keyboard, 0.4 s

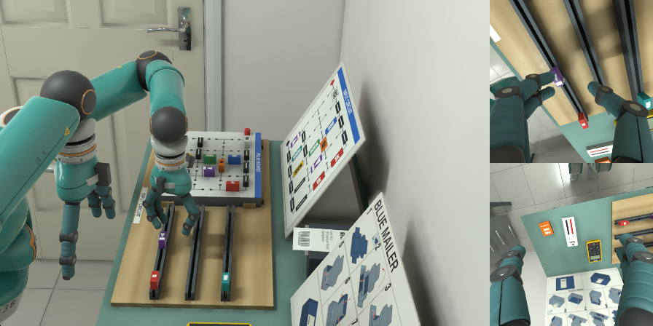R -229 626 809, 0 100 0, 16 0 99, 126, tips 0 -75 146, 12 74 147, -12 74 147. L -137 839 1131, 0 100 -1, 87 0 -48, 46, tips 0 32 145, 12 -31 147, -12 -31 146. Base. Camera 931, 1 52 85, 100 -2 0

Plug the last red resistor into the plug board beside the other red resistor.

L> a18 s73 q16
